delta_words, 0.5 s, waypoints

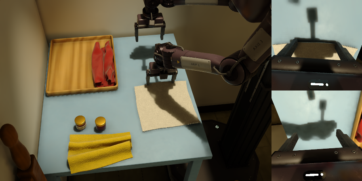R 64 908 1122, 0 100 0, -99 0 -12, 106. L 114 1023 951, -2 99 14, 99 0 12, 105. Base. Camera 1039, 0 75 66, 100 0 0

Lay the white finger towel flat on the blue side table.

R left 2 away 6 L right 1 down 1 away 10 tipaway 1 B500500500
